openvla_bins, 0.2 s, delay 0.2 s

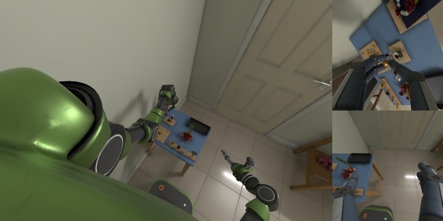R 392 263 726, 32 -22 92, 91 34 -23, 126, tips 0 -75 146, 12 74 147, -12 74 147. L 11 -1 1054, -29 63 72, 89 -10 44, 5, tips 0 11 146, 12 -11 147, -12 -11 147. Base. Head 32 56. Camera 1024, 0 -56 -83

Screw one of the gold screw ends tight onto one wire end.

128 128 128 128 128 128 255 128 128 128 128 128 128 128 128 128 128 128 128 128 128 128 0 128 126 126 128 130 127 128 130 127 128 128 128 128 128
